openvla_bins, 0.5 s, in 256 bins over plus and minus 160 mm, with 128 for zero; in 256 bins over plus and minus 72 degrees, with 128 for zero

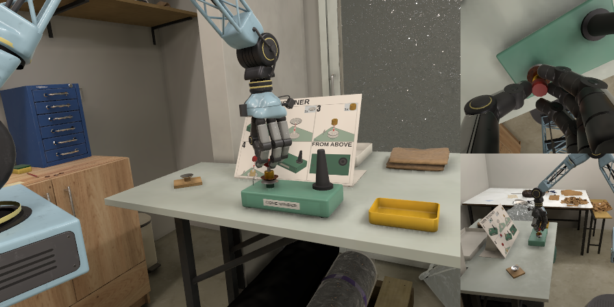R 99 13 893, 10 98 19, 42 13 -90, 21, tips 0 -19 174, 30 9 174, 0 25 179, -30 9 174. Camera 321, -10 -98 -19

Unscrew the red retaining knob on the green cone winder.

127 129 127 119 39 111 10 128 128 128 128 128 128 128 127 128 128 128 128
